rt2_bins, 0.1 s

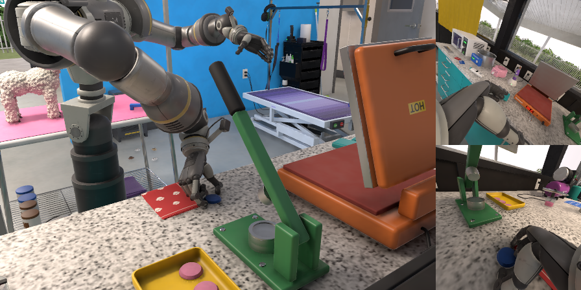R 486 -279 -1, 50 -12 -86, -23 -97 0, 29, tips 14 11 91, 13 68 91, 5 37 62, -8 34 56, -17 33 50. L 510 186 259, 10 -88 -46, -98 -15 9, 81, tips 13 10 103, 18 -89 104, 3 -90 105, -11 -90 102, -24 -88 86. Camera 657 -944 390, -22 91 -36, 97 22 -2

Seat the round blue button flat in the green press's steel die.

0 128 128 129 128 128 128 186 128 130 128 128 127 129 128 128 128 128 128 128 128 128 128 128 128 128 128 128 128 0 128 128 128 128 128 128 128 128 128 128 128 128 128 128 128
